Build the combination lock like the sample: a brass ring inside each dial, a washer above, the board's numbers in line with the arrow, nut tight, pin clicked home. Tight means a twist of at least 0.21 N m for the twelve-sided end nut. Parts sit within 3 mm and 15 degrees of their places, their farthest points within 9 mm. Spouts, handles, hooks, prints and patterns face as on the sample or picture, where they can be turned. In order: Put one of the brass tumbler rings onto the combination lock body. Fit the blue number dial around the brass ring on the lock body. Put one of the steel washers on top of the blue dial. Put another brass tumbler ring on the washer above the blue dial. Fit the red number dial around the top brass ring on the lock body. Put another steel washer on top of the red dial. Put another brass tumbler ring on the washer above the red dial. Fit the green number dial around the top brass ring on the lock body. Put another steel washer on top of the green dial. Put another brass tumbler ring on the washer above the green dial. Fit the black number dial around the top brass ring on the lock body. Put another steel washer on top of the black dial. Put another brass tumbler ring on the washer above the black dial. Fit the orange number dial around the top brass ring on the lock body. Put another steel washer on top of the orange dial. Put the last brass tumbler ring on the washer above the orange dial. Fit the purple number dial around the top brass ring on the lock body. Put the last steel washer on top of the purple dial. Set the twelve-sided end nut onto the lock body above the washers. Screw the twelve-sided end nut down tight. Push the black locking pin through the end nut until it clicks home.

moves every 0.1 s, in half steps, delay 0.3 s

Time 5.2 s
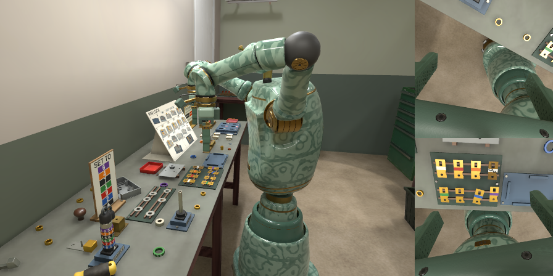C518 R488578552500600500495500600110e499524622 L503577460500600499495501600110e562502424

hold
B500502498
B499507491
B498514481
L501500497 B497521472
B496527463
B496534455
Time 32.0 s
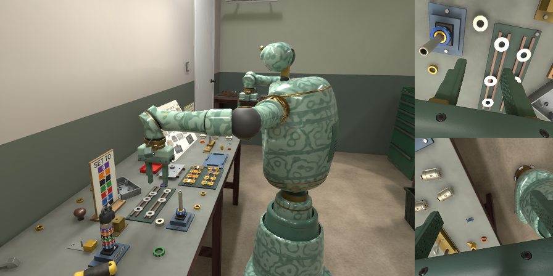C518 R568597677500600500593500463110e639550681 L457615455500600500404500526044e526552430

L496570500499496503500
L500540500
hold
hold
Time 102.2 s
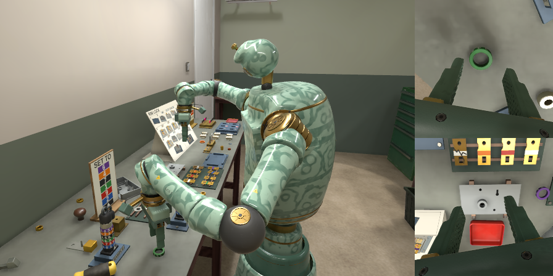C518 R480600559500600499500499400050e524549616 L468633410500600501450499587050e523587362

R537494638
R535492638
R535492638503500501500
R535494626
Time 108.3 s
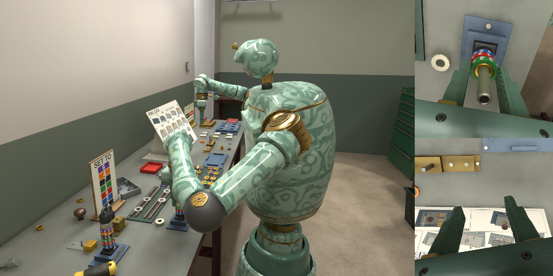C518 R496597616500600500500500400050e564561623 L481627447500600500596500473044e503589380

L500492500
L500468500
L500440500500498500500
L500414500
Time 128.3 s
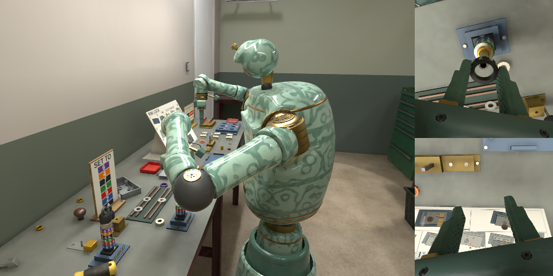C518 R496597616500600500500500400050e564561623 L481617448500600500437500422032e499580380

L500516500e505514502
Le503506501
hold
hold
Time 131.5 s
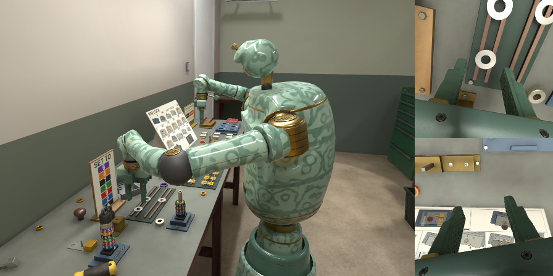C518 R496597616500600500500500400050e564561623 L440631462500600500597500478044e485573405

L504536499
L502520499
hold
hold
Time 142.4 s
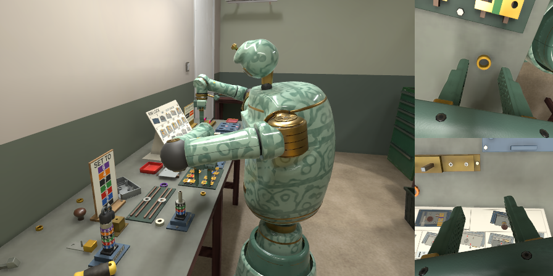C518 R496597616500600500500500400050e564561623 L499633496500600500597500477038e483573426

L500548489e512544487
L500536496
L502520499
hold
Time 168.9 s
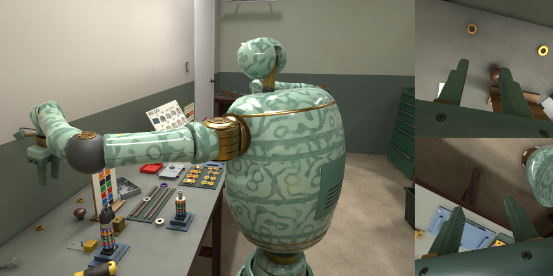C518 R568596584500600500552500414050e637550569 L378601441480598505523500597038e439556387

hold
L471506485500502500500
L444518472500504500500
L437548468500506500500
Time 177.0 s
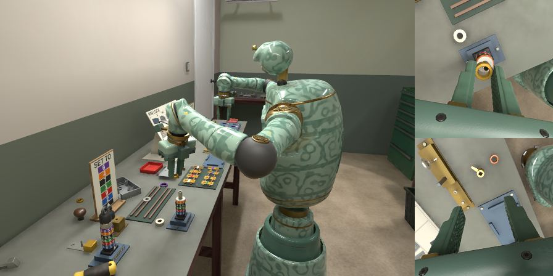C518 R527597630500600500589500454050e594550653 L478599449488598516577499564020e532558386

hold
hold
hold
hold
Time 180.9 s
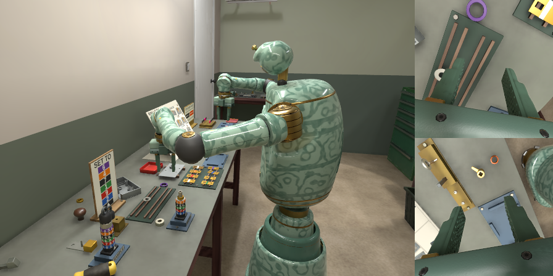C518 R527597630500600500589500454050e594550653 L460621504501600500600499494048e491571438

L495544508
L498518501503504501500
hold
L502498499501500502500
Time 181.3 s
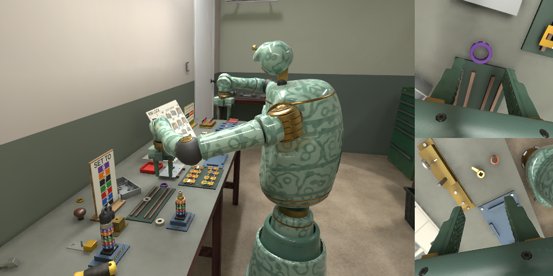C518 R527597630500600500589500454050e594550653 L456632512501600499598499479048e491579449

hold
hold
L497524503
L496546506
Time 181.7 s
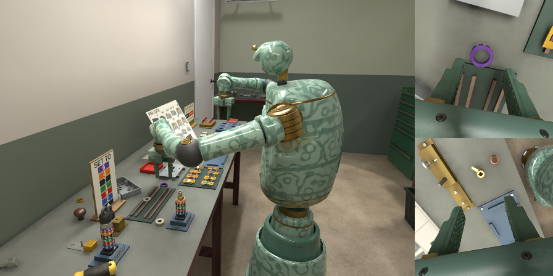C518 R527597630500600500589500453050e594550653 L456632512500600500598500479048e491579448

L498550505
L499536503
L502520499
hold
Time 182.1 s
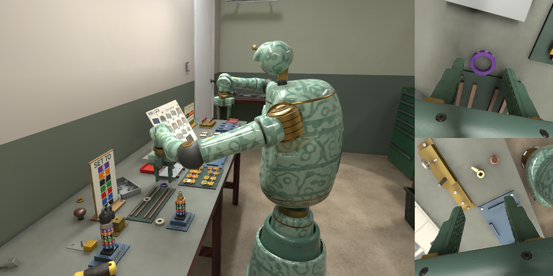C518 R527597630500600500589499453050e594550653 L456640513500600500598500479048e492583450

hold
hold
L500498500500500500460
L500498500500500500460
L500498500500500500468
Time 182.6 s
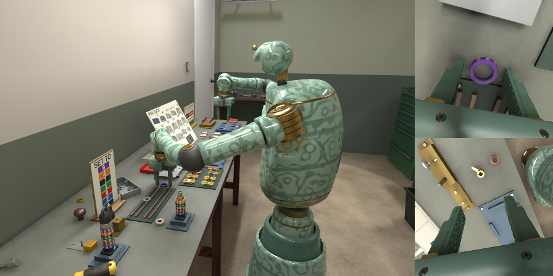C518 R527597630500600500589500454050e594550653 L456642513500600500598500479048e492584450

hold
L502482499500498500500
L502452499500492500500
L505428490500474500500
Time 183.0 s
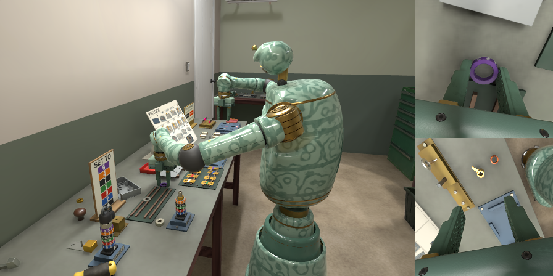C518 R527597630500600500589499454050e594550653 L456642513500600500598500479032e492584451

L511418472500448500500
L519426450499430498500
L528442427499422498500
L532456415499420498500
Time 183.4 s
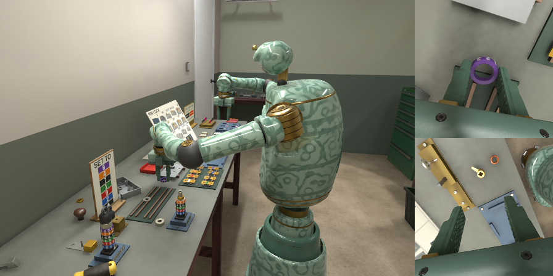C518 R527597630500600499589499454050e594550653 L457630511499600500600501498032e491577446

L534462410499420498500
L537462411499420496500
L537464411499420496500
L536464409499420498500
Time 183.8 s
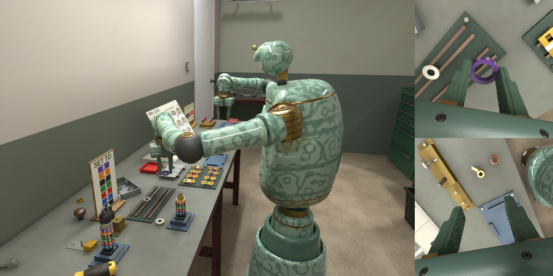C518 R527597630500600499589499454050e594550653 L462620497499600500589501545032e493567428

L536464409499420498500
L536462409499420498500
L536462409499422498500
L536462409499420498500
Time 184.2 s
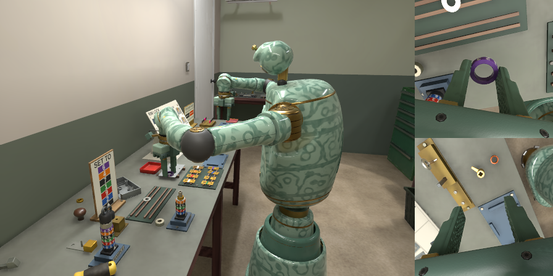C518 R527597630500600499589499454050e594550653 L469613479499600500551500586032e502559411

L534464410499420498500
L533466417499426498500
L530470427499436498500
L521480449499454498500
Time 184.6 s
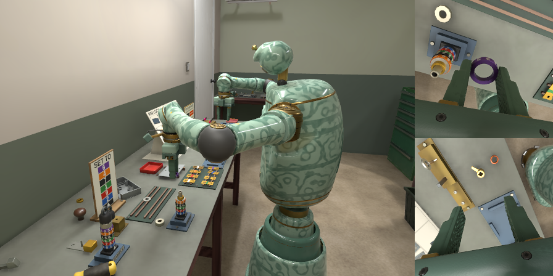C518 R527597630500600499589499454050e594550653 L477605458499600500490499600032e516554396

L510490475499476498500
hold
hold
hold
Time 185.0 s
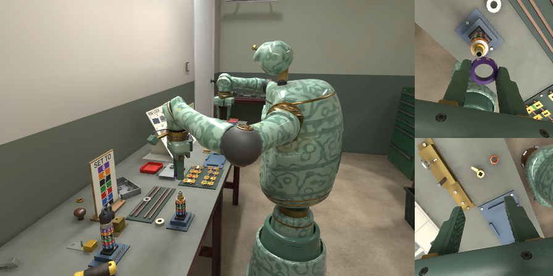C518 R527596630500600499589500453050e594550653 L481600447500600500458500591032e525553390

L503530501
L503562501500498500500
L503578501
L502574499
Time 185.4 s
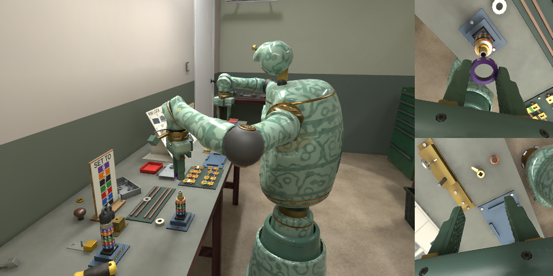C518 R527596630500600500589500454050e594550653 L481602448500600500458500591032e525553390

L502560499
L502540499
L500518500
L500504500
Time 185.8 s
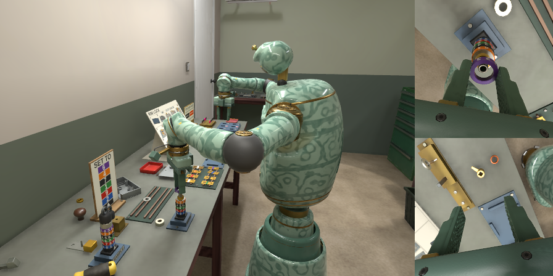C518 R527597630500600500589500454050e594550653 L482617448501600500457500590032e525558390

hold
hold
L500500500500500500512
hold
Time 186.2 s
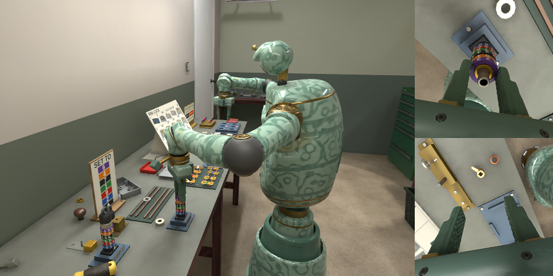C518 R527596630500600500589500454050e594550653 L482620448500600500457500590032e525558390

hold
hold
L502484499500504500500
L502456499500514500500
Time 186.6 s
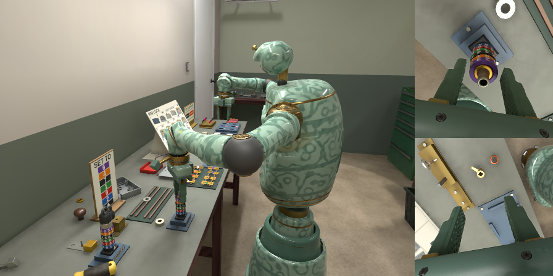C518 R527597630500600500589499454050e594550653 L481620448500600500457500590044e525558390

L501430502500534500500
L501416502500556500500
L487426511500572500500
L468454527500578500500
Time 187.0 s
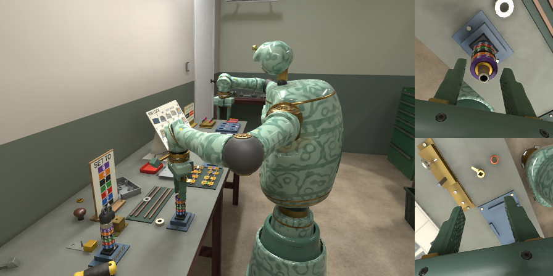C518 R527597630500600500589499454050e594550653 L482614448500600500463500593044e525556390

L450488543500578500500
L444520549500576500500
L441536552501578502500
L441542552501578502500
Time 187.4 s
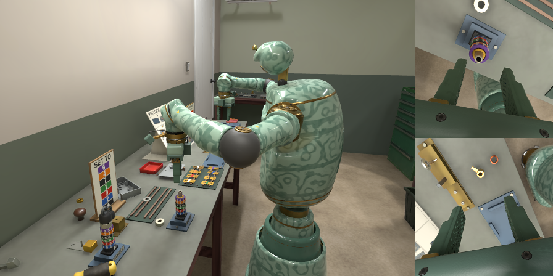C518 R527597630500600500589500453050e594550653 L476602453500600500520500598044e518554395

L440542551501578502500
L440544551501576502500
L440544551501576502500
L441544552501576504500
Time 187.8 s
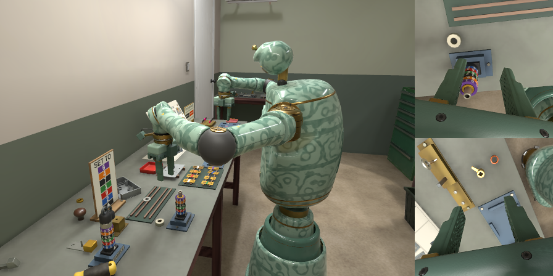C518 R527596630500600500589500454050e594550653 L465609462501600500564500577044e506560406

L442546550501578504500
L447554546501578502500
L458560535501572502500
L475564520501564504500
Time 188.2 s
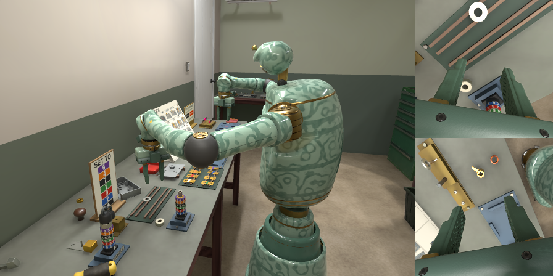C518 R527597630500600500589500454050e594550653 L453617473501600500595500532044e498568419

L489550506501546504500
L497526499501524502500
L500506500
hold
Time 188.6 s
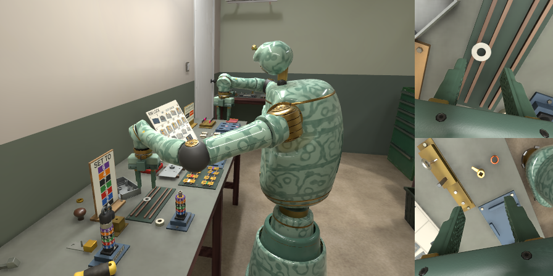C518 R527597630500600500589500454050e594550653 L445631479501600500598499480044e496576427

hold
L500522500
L501542502
L501546504
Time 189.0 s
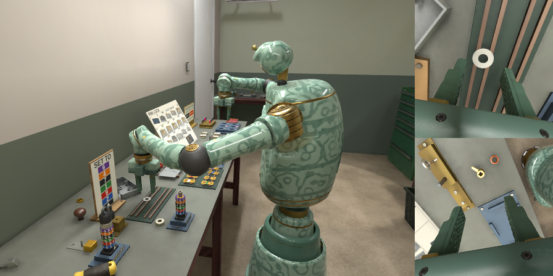C518 R527597630500600500589500453050e594550653 L445631479500600500597500477044e496577427

L501534502
L500518500
hold
hold
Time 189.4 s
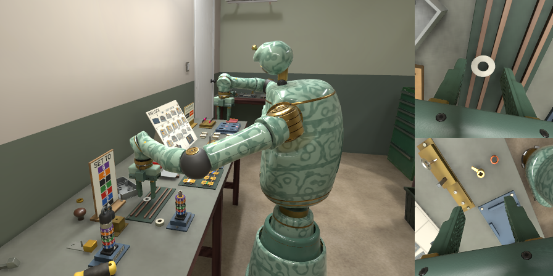C518 R527597630500600500589499454050e594550653 L445640480500600500597500477044e496581429

hold
L502498499500500500481
hold
hold
hold
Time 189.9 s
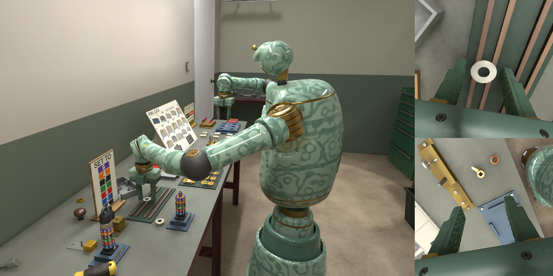C518 R527597630500600500589500454050e594550653 L445640480500600500597500477042e497582429

L500482500
L500454500
L502424499
L506404498
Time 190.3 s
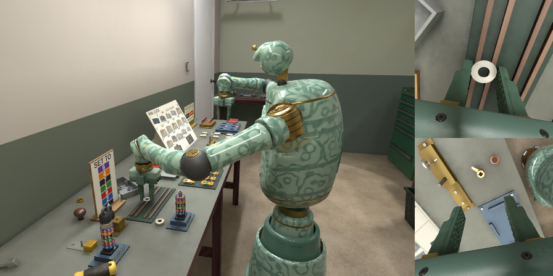C518 R527597630500600500589499454050e594550653 L445640480500600500597500477030e496581429

L520404484
L542418465
L562438444
L574454436
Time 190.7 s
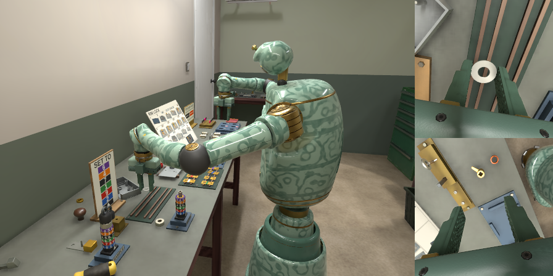C518 R527597630500600499589499454050e594550653 L446622479500600500597500477030e496572425

L579462432
L581464433
L581466433
L581466431
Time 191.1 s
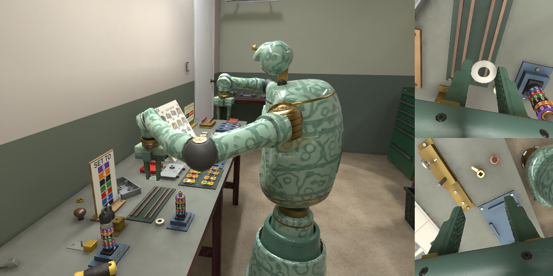C518 R527597630500600499589499454050e594550653 L460611466499600500597501477030e504566409

L574468436
L563472446
L542480465
L521490483
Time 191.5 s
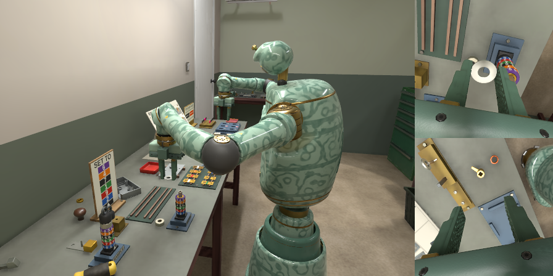C518 R527597630500600499589499454050e594550653 L474605454499600500597501477030e518560394

hold
L500500500500500500500
L500500500
hold
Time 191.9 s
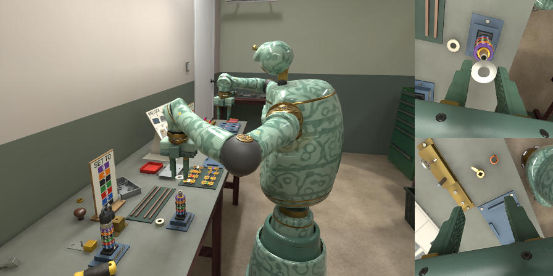C518 R527597630500600499589499453050e594550653 L482602448500600500597500477030e524559390

L501514497
L500536496
L500552496
L499550498
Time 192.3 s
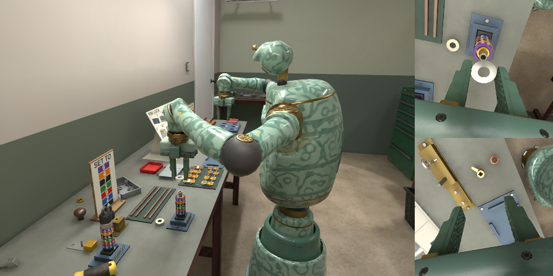C518 R527597630500600500589500454050e594550653 L482603448500600500597500477030e524559390

L500538500
L500524500
L502516499
L502512499
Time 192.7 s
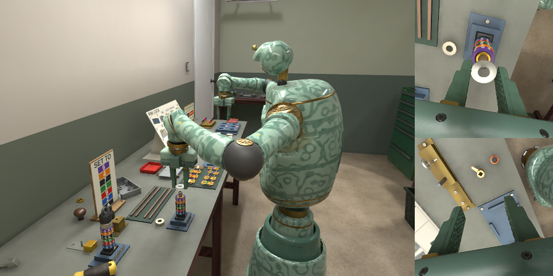C518 R527597630500600500589500454050e594550653 L482613448500600500597500477030e525562390

L502512499
L500516500
L500514500
hold
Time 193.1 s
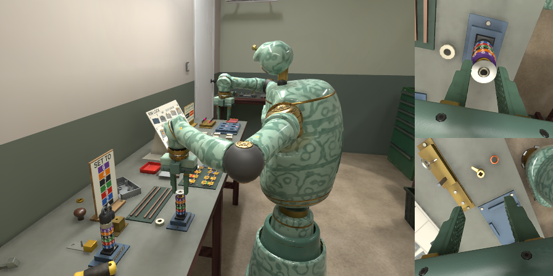C518 R527597630500600500589500454050e594550653 L482616448500600500597500477030e526563390

hold
hold
L502500499500500500518
hold
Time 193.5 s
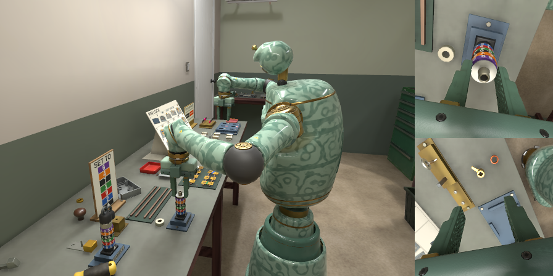C518 R527597630500600500589500454050e594550653 L482618448500600500597500477030e526563390

hold
L500498500
L498482501
L497456499
L490442497500516500500
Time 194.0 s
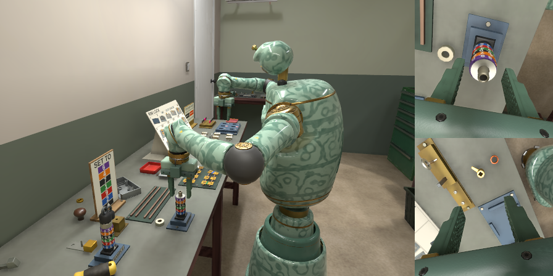C518 R527597630500600500589500454050e594550653 L482618448500600500597500477048e526563390

L479448495500544500500
L466464494500566500500
L456480491500576500500
L451492489501578502500
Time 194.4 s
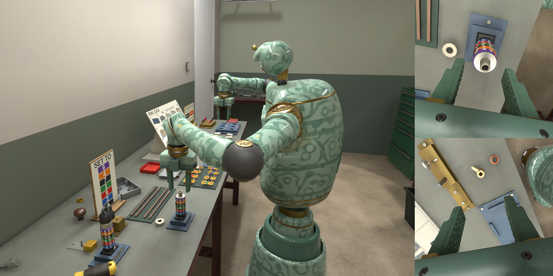C518 R527596630500600500589500453050e594550653 L480609447500600500595500469048e524561390

L450500487501580502500
L455514487501576502500
L462532491501566502500
L474560495501548502500
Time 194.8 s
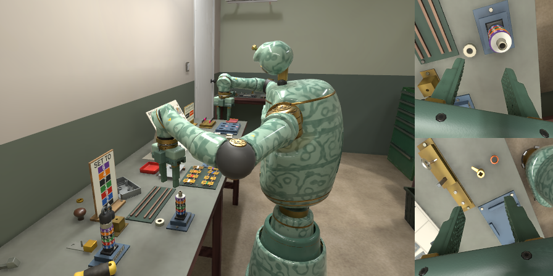C518 R527597630500600500589500454050e594550653 L471606445500600500566500425048e520563394

L488592496e501532504
L497604499498506501500
L500592500
L502562499
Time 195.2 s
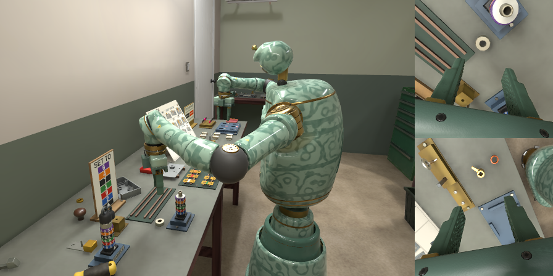C518 R527597630500600500589500454050e594550653 L464615444500600500530500404048e518569396

L502528499501500502500
hold
hold
L500498500500534500500
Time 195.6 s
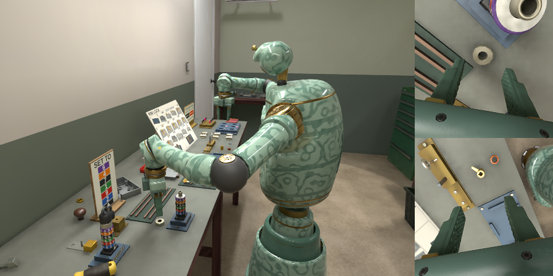C518 R527597630500600500589500454050e594550653 L464631444501600500529499404048e518574396

L502504499500562500500
L503526501500550500500
L504550505
L501552504
